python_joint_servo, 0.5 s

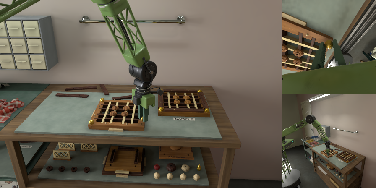R joints 5 61 93 0 26 6, 928 -75 61, 0 0 -100, -18 -98 0, 23. Torso joints 816. Base. Camera 274 -727 625, 63 65 -42, 71 -70 -1
arm.servo_j([0.085, 1.057, 1.623, -0.005, 0.457, 0.098])
arm.gripper.move(0.023)
torso.move(0.816)
base.move(0.000, 0.000, 0.000)

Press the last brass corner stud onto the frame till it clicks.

arm.servo_j([0.077, 1.063, 1.635, -0.004, 0.444, 0.113])
arm.gripper.move(0.000)
